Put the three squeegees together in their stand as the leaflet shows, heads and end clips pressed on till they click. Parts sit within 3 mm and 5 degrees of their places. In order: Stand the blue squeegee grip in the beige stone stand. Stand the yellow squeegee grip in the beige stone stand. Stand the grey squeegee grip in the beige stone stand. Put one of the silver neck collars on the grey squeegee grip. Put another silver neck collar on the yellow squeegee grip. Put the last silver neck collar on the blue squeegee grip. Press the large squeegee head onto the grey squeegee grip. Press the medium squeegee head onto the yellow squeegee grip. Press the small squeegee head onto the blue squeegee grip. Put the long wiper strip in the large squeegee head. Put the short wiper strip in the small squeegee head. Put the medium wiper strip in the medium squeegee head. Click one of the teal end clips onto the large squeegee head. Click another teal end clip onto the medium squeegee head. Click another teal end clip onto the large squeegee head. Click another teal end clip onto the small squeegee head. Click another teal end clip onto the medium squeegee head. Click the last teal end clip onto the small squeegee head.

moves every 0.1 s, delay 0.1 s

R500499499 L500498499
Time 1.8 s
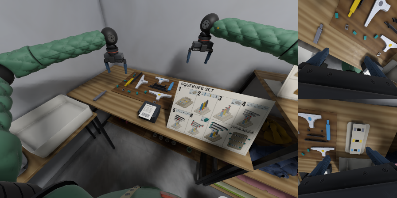C543 R584574418500600500599500489110e659535316 L447587409500600500599500489110e347548333

R500497499 L501496499
R500491499e495496506 L501491499e505495505
R501484498e495488505 L500484499e504487505
R500477498e495484505 L500477498e505483505
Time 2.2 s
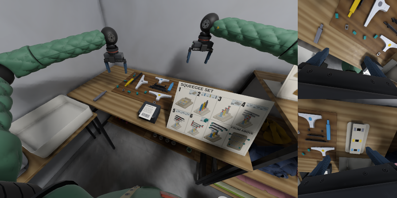C543 R584574418500600500599500489110e659536316 L447587409500600500599500489110e347549333

R500476498e494484506 L500476498e505484505
R500478499e494485507 L501478499e506485506
R501480499e495484506 L501480499e505484505
R501481499e495484506 L501481499e505483505
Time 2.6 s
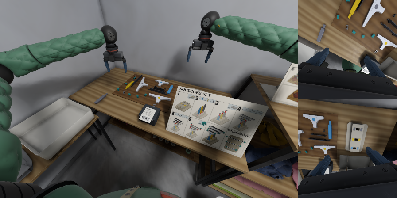C543 R584572418500600500599500489110e659534316 L447585409500600500599500489110e347548334

R500478499e495483506 L500478499e505482505
R500476499e495482506 L500476499e505481505
R500476498e495481506 L500476498e505480505
R501477498e495481506 L501477498e505480505
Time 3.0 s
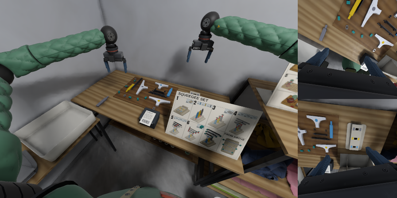C543 R584572418500600500599500489110e659536316 L447586409500600500599500489110e347549333

R501478499e495481506 L501477499e505481505
R501477499e494480506 L501476499e505480505
R500479499e494484506 L500479499e505483505
R500485499e495489507 L500485499e505488505
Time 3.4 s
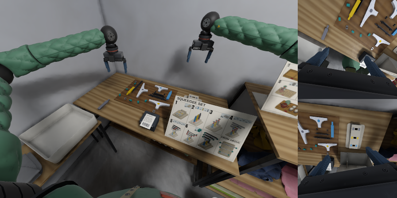C543 R584572418500600500599500489110e659535316 L447585409500600500599500489110e347548333

R500491499e495492507 L500491499e505491505
hold
hold
L501498499
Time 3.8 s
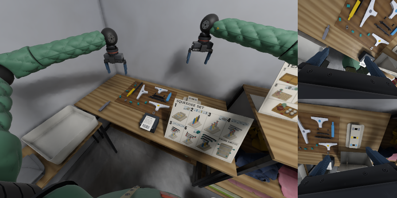C543 R584574418500600500599500489110e659535316 L447588409500600500599500489110e347549333

hold
hold
B502502496
B506505487
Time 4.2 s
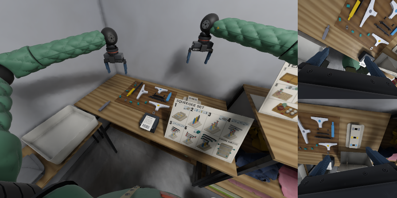C543 R584574418500600500599500489110e659535316 L447587409500600500599500489110e346549333

B511510475
B516514464
B521517456
B524520449
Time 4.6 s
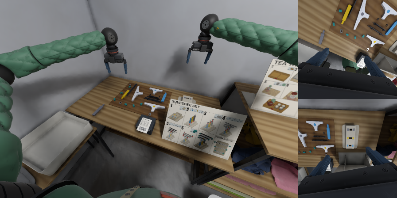C543 R584574419500600500599500489110e658535318 L447588410500600500599500489110e346549330

B526522443
B527523441
B527522442
B526521444
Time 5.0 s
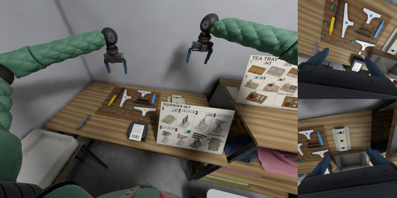C543 R584574418500600500599500489110e658535318 L447587409500600500599500489110e345549328

B523519451
B519516459
B514511470
B508507481
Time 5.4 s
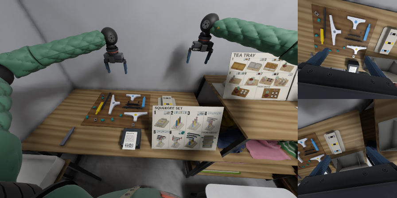C544 R584574417500600500599500489110e658535316 L447588408500600500599500489110e346548330

hold
hold
hold
hold
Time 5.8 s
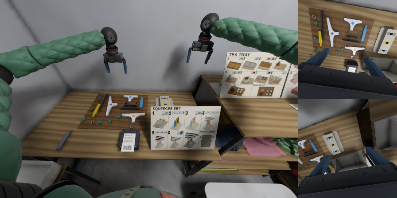C543 R584573417500600500599500489110e659535316 L447587408500600500599500489110e346548333

hold
hold
hold
hold
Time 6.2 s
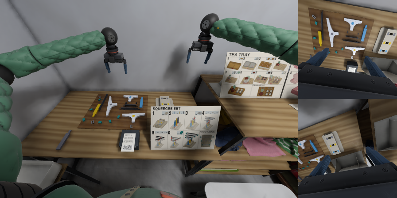C543 R584574418500600500599500489110e659535316 L447588409500600500599500489110e347549333

hold
hold
R502498492500505500500 L504506500498500500460
R504498485500510500500 L509515501496500501460
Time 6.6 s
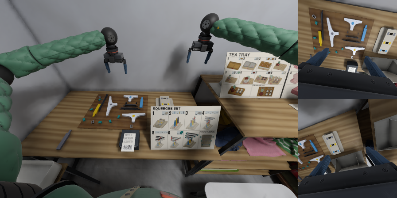C543 R584574418500600500599500488110e659535316 L447587409500600500599500489110e347549333

R508497475500518500500 L517526502492499501460
R511496464500525500500 L523536503489498501460
R514496453500533500500 L528547503486499501469e535520530
R516496444500540501500e526500466 L532554504484499502500
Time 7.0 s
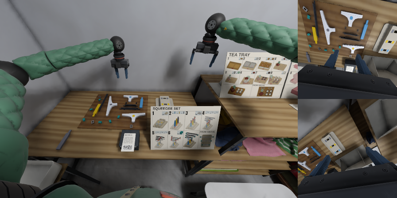C543 R587573406501600500591499459110e665535309 L455601410499599486600500491043e353553339

R517497440500543501500e528500461 L534557504483498502500
R517499439500543501500e526501460 L533557505483498501500
R516503439499543500500 L531558505484498501500
R515505440499543500500 L530557505484498501500
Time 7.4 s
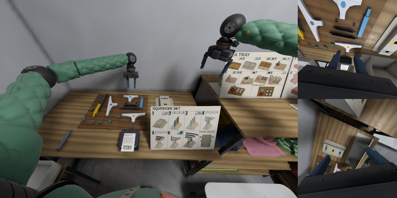C543 R594573381500600501549501413110e678535290 L468626413497592461600500493041e370563352

R515508440499543500500 L528557504484498501500
R515510441499543501500 L524555503485499501500
R515512440499543501500e518510453 L520548502488499500500
R514513442499541500500 L514538501491499500500
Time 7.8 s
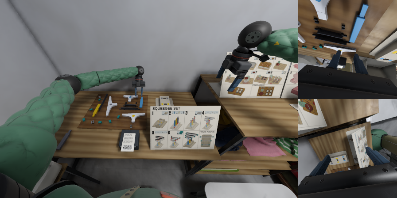C543 R601578356500600500487500401110e688539269 L480651415497580440600501495041e390580360

R511512449499536500500 L507524501495499500500
R509511458500530500500 L502515500498499500500
R506507471500521500500 L499505500
R504505481499514500500 L499501499500500500500
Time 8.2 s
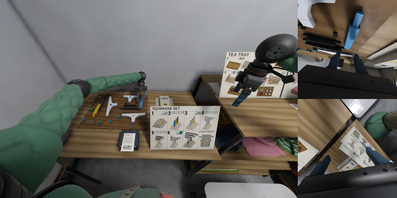C543 R605583338499600501444500417110e694544249 L483660416498576435600500497041e399588362

R501502490499507500500 L499499500
hold
hold
hold
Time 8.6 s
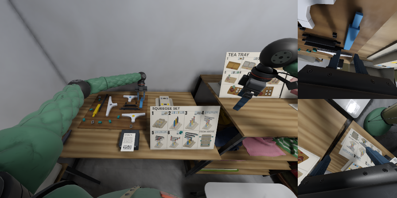C543 R607585333499600500434500425110e695546244 L483661416498575434600500497041e399589362

hold
hold
L498498498
R498497498 L498497498
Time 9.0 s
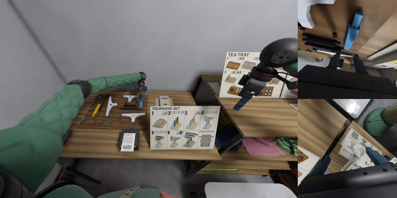C543 R607585333499600500434500425110e695546244 L483661416498576435600500497041e399588362

R497496498
hold
hold
R499499499
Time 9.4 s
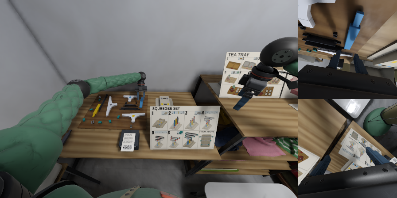C543 R606584333499600500434500425110e695546244 L483661416498576435600500497041e399588362

L499500499e510499504
L499503499e510501503
R499498499 L499507499
L499511499
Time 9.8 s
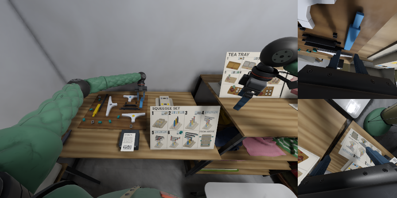C543 R606584333499600500434500425110e695546244 L483662416498576435600500497041e399587362

L499513499
L499514499
L499514499
L499512499500501500500
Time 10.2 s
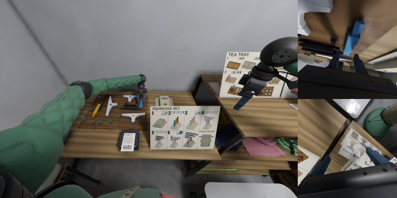C543 R606584333499600500434500425110e695546244 L483668416498575434600500497041e401590362

L499508499
L499505499
hold
hold
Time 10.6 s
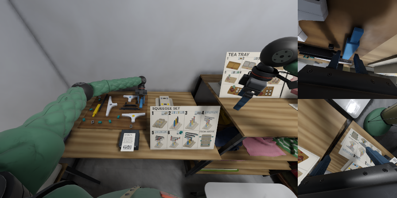C543 R606584333499600500434500425110e695546244 L483672416497575434600501496041e402593362

hold
L499499499500500500460
hold
hold
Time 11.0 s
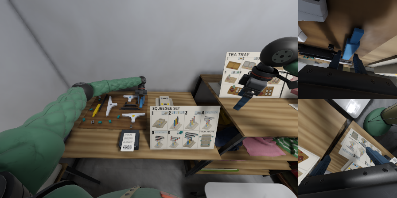C543 R606584333499600500434500425110e695546244 L483672416497575434600501496027e402593362

hold
L499496499
L499492499501501499500
L500487498503505499500
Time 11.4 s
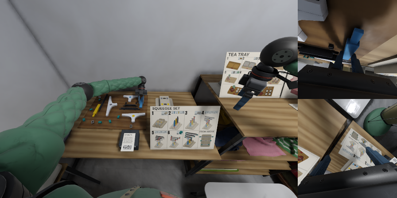C543 R606584333499600500434500425110e695546244 L483671416497575434600501496025e402593362

L502482498506511499500
L506480497509519498500e508482507
L510480496513527496500e506479507
L515481495516534493500e505479507
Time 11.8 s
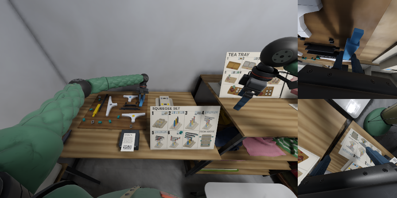C543 R606584332499600500434500425110e695546244 L485665415486582445597499475025e401588362

L518485495516537491500e502483504
L521486495516538489500e499487502
L524487494514539486500e496491500
L526488492512540483500e492495498
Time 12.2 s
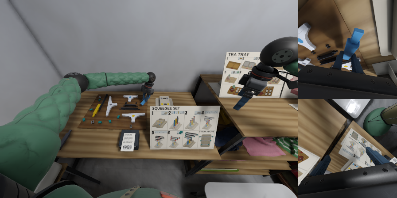C543 R606584333499600500434500425110e695546244 L493658413477595477568499427025e398578364

L527489491510539482500e491500497
L529489489507539481500e490503496
L529490488504539480500e490507495
L529490487501538479500
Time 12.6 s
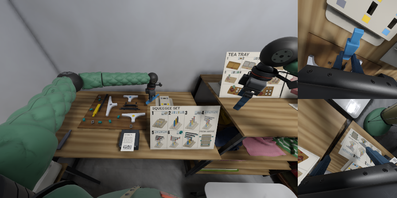C543 R606584333499600500434500425110e695546244 L506654409497600498516499401025e393576362

L530490485498539479500
L529491484495539480500
L529490483492539481500
L528491481489540482500e521522503
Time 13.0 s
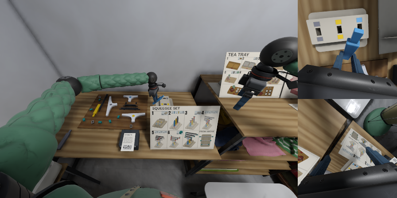C543 R606584333499600500434500425110e695546244 L519651403523597488458499409025e390582360

L527491480487540483500e532520507
L526491480485540486500
L524493480483539489500
L521496480482538491500
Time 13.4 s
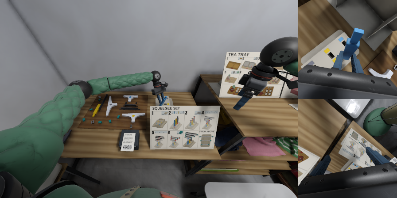C543 R606584333499600500434500425110e695546244 L530647395526584453414498449025e401590362

L517500483483534493500e563514509
L512503486486529496500e559510507
L507506491490521498500e547508504
L503507494494513499500
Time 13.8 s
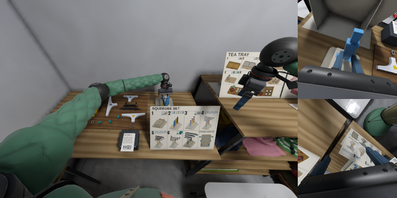C543 R606584333499600500434500425110e694546244 L537648389504569427400500493025e423596365

L500506497498506500500
L499503499
hold
L499499499500500500500
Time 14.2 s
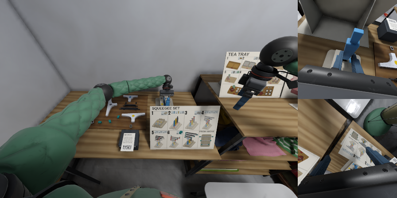C543 R606584333500600500434500425110e694545244 L538651388498566425400500502025e429597366

hold
hold
hold
hold
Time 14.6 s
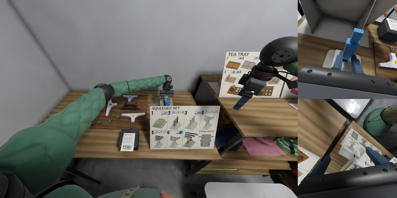C543 R606584333499600500434500425110e694546244 L538651388498566425400500502025e430597366

hold
hold
hold
L499499499
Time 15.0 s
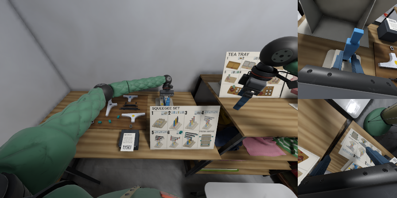C543 R606584333499600500434500425110e694546244 L538651388498566425400500502025e430597366

L500500499
L500501499
L500502500
L499503500
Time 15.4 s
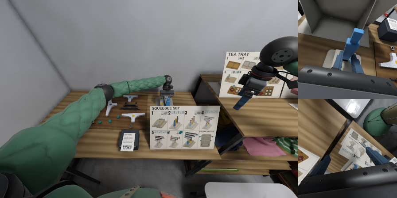C543 R606584333499600500434500425110e694546244 L538652388498566425400500502025e430598365

L499503499
L499504499
L499504499
L499504499
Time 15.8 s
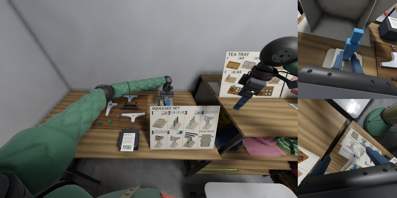C543 R606584333499600500434500425110e694546244 L538654388498566425400500502025e431599365

L499506498
L499505498
L499504498
L499504498
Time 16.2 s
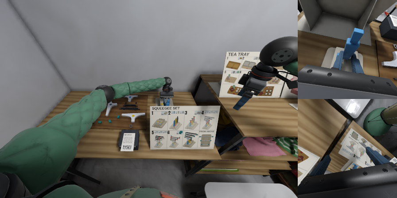C543 R606584333499600500434500425110e694546244 L538656388498566425400500502025e431600365

L499504498
L499504498
L499504498
L499504498
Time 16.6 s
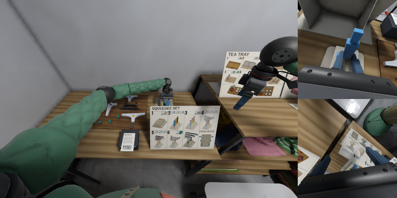C543 R606584333499600500434500425110e694546244 L538659388498566425400500502025e431601364

L499504498
L499504498e510501500
L499505498
L499504498
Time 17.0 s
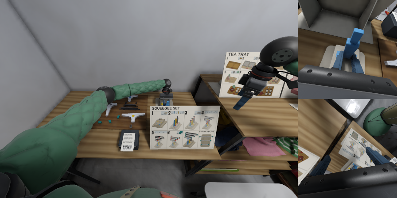C543 R606584333499600500434500425110e694546244 L538661388498566425400500502025e432602364

hold
hold
hold
L499499498500500500516
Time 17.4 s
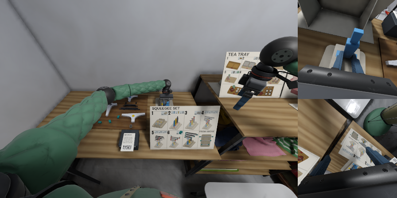C543 R606584333499600500434500425110e694546244 L538662388498566425400500502025e432602364

hold
hold
hold
L499498499
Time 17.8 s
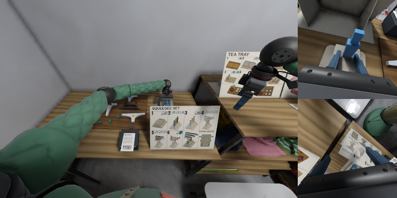C543 R606584333499600500434500425110e694546244 L538662388498566425400500502041e432602364

hold
L499497500
L499494503
L498489509
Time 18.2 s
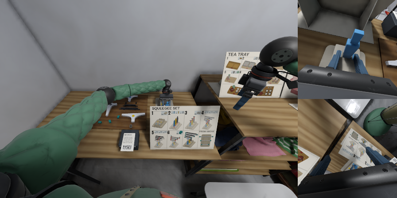C543 R606584333499600500434500425110e694546244 L538662389498566425400500502041e432602364

L496482515502500500500
L490477519505500500500
L479472522509500499500e489477507
L465472520513500499500e472473506
